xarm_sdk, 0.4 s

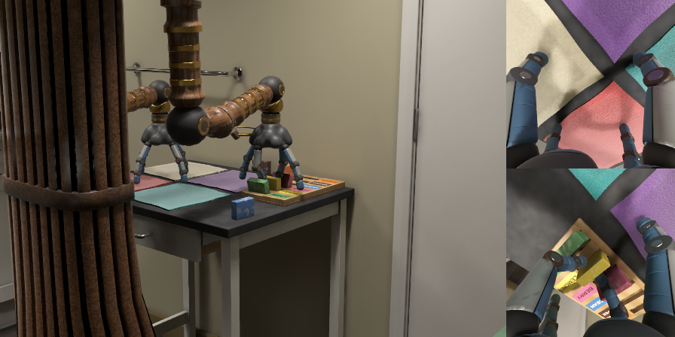R 496 -175 871, -1 0 -100, 100 -1 -1, 28, tips 0 -23 177, 115 0 177, 0 24 179, -116 0 177. L 428 253 843, 0 0 -100, 0 -100 0, 195, tips 0 110 179, 110 0 179, 0 -110 179, -110 0 179. Base. Camera -1085 -1470 1327, 74 64 -20, 65 -76 0
right.set_servo_cartesian([496.1, -174.5, 870.6, -179.6, 0.0, 89.6])
right.set_gripper_position(121)
right.move_thumb(0.0, -23.0, 177.4)
right.move_index(115.2, 0.0, 177.0)
right.move_middle(-0.1, 24.4, 178.7)
right.move_ring(-115.6, 0.0, 176.8)
left.set_servo_cartesian([428.3, 252.7, 842.8, 179.9, 0.1, 0.0])
left.set_gripper_position(850)
left.move_thumb(0.0, 109.8, 178.8)
left.move_index(109.9, 0.0, 178.8)
left.move_middle(0.0, -109.9, 178.8)
left.move_ring(-109.8, 0.0, 178.8)
base.move(0.0, 0.0, 0.0)

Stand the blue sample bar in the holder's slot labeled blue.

right.set_servo_cartesian([495.4, -174.1, 905.2, -179.6, 0.0, 89.6])
right.set_gripper_position(172)
right.move_thumb(0.0, -30.4, 178.4)
right.move_index(132.6, 0.0, 167.9)
right.move_middle(-0.1, 31.5, 178.7)
right.move_ring(-134.8, 0.0, 166.7)
left.set_servo_cartesian([428.3, 252.7, 842.7, 179.9, 0.1, 0.0])
